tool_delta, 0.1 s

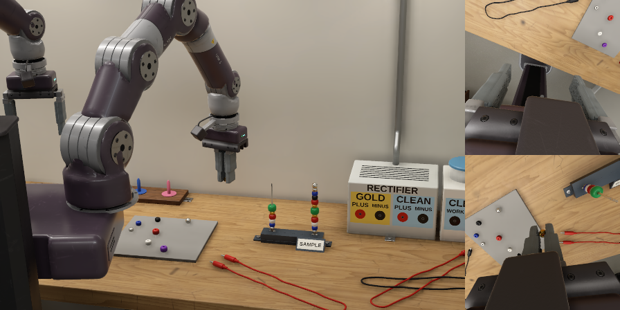R -35 667 1681, 0 100 1, 87 1 -49, 11. L -436 507 1586, 0 100 0, 100 0 -1, 94. Base. Camera 823, -1 34 94, 100 3 0

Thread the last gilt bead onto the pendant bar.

R512540486499500512497 L500500500500500500500 B500500500
